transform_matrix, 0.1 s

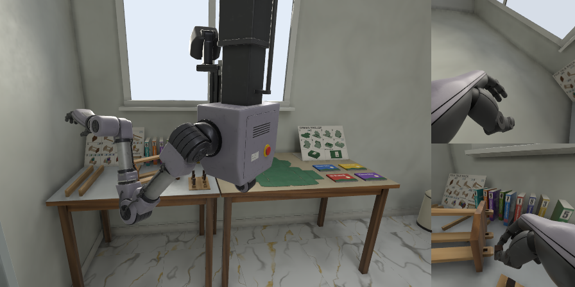R 570 -296 904, 39 38 -84, 81 -58 11, 0, tips 14 38 124, 21 58 125, 5 44 63, -12 42 56, -28 39 52. L 578 315 1223, 79 11 -61, -62 12 -78, 42, tips 15 -18 124, 23 -75 126, 5 -75 125, -13 -76 122, -34 -76 110. Base. Camera -435 702 1438, 59 -76 -28, -78 -62 2
right matrix: 0.443 0.805 0.394 0.570 0.717 -0.582 0.383 -0.296 0.538 0.112 -0.835 0.904; gripper: 0.000; thumb: 0.014 0.038 0.124; index: 0.021 0.058 0.125; middle: 0.005 0.044 0.063; ring: -0.012 0.042 0.056; little: -0.028 0.039 0.052
left matrix: 0.018 -0.617 0.787 0.578 -0.987 0.115 0.113 0.315 -0.160 -0.779 -0.607 1.223; gripper: 0.042; thumb: 0.015 -0.018 0.124; index: 0.023 -0.075 0.126; middle: 0.005 -0.075 0.125; ring: -0.013 -0.076 0.122; little: -0.034 -0.076 0.110
base: 0.000 0.000 0.000

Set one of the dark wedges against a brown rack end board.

right matrix: 0.339 0.842 0.421 0.607 0.769 -0.505 0.391 -0.293 0.542 0.191 -0.819 0.890; gripper: 0.001; thumb: 0.019 0.054 0.118; index: 0.020 0.042 0.118; middle: 0.005 0.045 0.063; ring: -0.011 0.041 0.057; little: -0.027 0.039 0.051
left matrix: 0.017 -0.617 0.787 0.577 -0.987 0.115 0.112 0.315 -0.160 -0.778 -0.607 1.223; ring: -0.013 -0.075 0.122
